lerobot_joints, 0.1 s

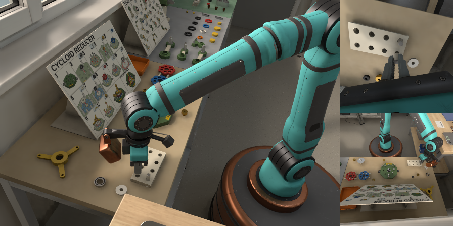R joints -31 9 108 0 63 11, 614 338 785, 0 0 -100, -34 94 0, 11. Camera 461 851 1465, 11 -76 -64, -97 -23 10
{"j1.pos": -31.5, "j2.pos": 8.9, "j3.pos": 108.1, "j4.pos": -0.1, "j5.pos": 62.9, "j6.pos": 11.4, "grip.pos": 10}

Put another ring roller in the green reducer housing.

{"j1.pos": -28.6, "j2.pos": 6.8, "j3.pos": 108.2, "j4.pos": -0.1, "j5.pos": 65.0, "j6.pos": 10.1, "grip.pos": 0}
